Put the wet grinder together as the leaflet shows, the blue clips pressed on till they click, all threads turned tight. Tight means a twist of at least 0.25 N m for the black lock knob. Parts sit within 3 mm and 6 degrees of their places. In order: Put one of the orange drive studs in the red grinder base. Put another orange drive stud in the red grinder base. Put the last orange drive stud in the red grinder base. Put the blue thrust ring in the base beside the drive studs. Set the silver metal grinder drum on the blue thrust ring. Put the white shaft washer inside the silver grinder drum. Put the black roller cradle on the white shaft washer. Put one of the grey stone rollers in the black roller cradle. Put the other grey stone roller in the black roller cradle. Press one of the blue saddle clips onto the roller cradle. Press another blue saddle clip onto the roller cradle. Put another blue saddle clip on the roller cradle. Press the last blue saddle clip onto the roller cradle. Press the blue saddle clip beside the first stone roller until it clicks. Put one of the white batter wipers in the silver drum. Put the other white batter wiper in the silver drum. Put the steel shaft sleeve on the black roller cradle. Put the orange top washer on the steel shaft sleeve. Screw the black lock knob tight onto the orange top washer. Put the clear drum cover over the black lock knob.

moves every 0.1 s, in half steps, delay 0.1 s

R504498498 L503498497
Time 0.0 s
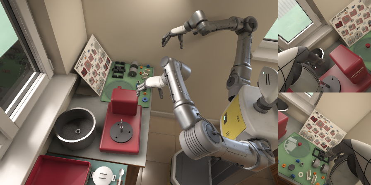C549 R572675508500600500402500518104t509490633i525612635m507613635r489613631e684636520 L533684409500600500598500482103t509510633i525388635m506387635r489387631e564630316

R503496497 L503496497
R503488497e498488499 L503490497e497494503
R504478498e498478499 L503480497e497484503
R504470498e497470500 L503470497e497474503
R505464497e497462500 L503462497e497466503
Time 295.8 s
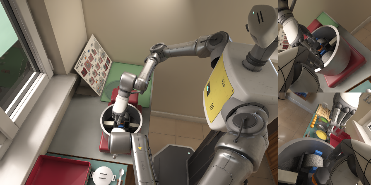C549 R495718388500600500463500407032t513518634i516584635m507547580r489543571e549673486 L493708343482598488496487401060t510502634i516396636m507454580r489456571e533627249

L503498503
hold
hold
R503498503t500501500i500498500 L503502513
Rt501504500i500495500 L504506524
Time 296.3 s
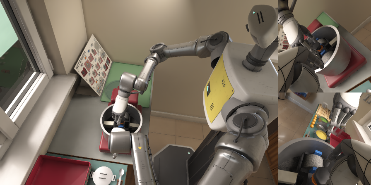C549 R495718388500600500463500407032t513518634i516584635m507547580r489543571e549673486 L493708344482598488496487401060t510502634i516396636m507454580r489457571e532628249

Ri500495500 L505512535
Rt501504500i500495500 L507516539
Rt501503500i500495500 L507522536
Rt501503500i500495500 L506530528
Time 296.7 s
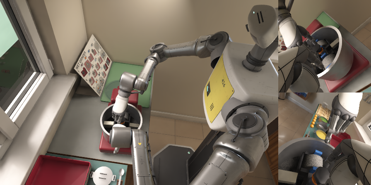C549 R495718388500600500463500407024t514522634i517578636m507547580r489543571e549673486 L494711351482598488496487401060t510502634i516396636m507454580r489457571e529632253

Rt501504500i500495500 L504534514
R504498501500502500500t499500500i500499500 L503532505
R504498501500518500500t500511498i501488497m500500499r500501499 L503526500
R503498500499540502500t502523494i503477493m500500496r500500497 L504518501
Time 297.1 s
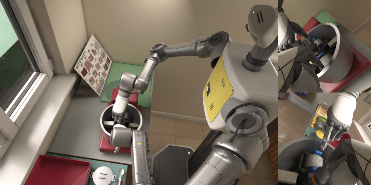C549 R495718388500600500462500408022t514523634i516576636m507547580r489543571e550674486 L494718353483598487496487401060t510502634i516396636m507454580r489457571e528638256

R503498500499562502500t503530490i505469488r500500497 L504514501
R503498500500578500500t503530490i504471489m500500497r500500497 L504512501
R504498498500586500500t503531490i503470488m500500497r500500497 L503506500499500502500
R505498497500588503500t503531490m500500497r500500497 L504504498
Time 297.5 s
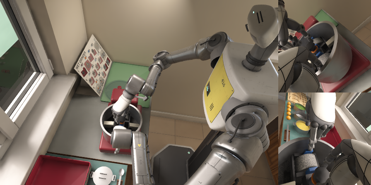C549 R495718388501600500424500434019t514525634i519574635m507547576r489544567e556684481 L494721354482598488496487401060t510502634i516397636m507454580r489457571e528641256

R505498497500590503500t503531490m500500497r500501497
R505498494500586500500t504531490i497470488m500500497r500501497e513552408
R505498494500576500500t504531490m500500497r500501497e504536416
R504498495502560501500 L501504498
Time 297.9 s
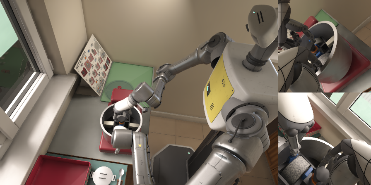C549 R495718388500600499401500489018t515526634i525573635m507548571r489544563e562697465 L495721354482598488496487401060t510502634i515397636m507454580r489457571e528641256

R503498497502536501500m500501497r500501498 Li502499500
hold
hold
Li502500500
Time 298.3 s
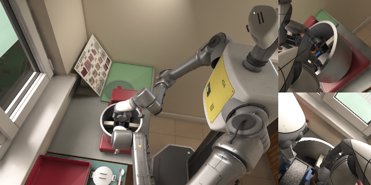C549 R496718388500600500401500510018t515526634i524573635m507548568r489545561e563701456 L494721353482598489496488401060t510502634i516396635m507454580r489457571e528641256

Rt507530490r500501499
Rt508530490
Rt508530490r500501500
R503496503t509530490 Li502500500
Rt509530490i497470488
Rt510530490
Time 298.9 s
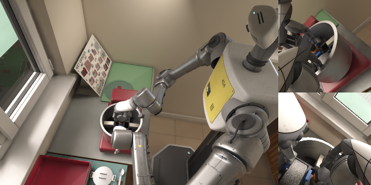C549 R496718388500600500401500510018t515526634i523573635m507549568r489547560e563701456 L494721353482598489496488401060t510502634i516396635m507454580r489457571e528641256

Rt510530490
Rt510531490i505472490
R503498503500500500500t510530490 Li501502501
Rt510530490i505471490
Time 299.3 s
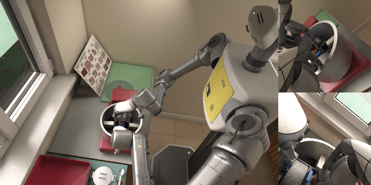C549 R495718387500600500400500509019t515526634i516574635m507549568r489547560e563701456 L494721353482598489496488401061t510502634i516395635m507454580r489457571e528641256

Rt510530490
Rt510530490 Li502501500
R503498505t506519495i502482495
R504498508500504500500t501503499i500497499
R504498508500506500500t500499500i500501500
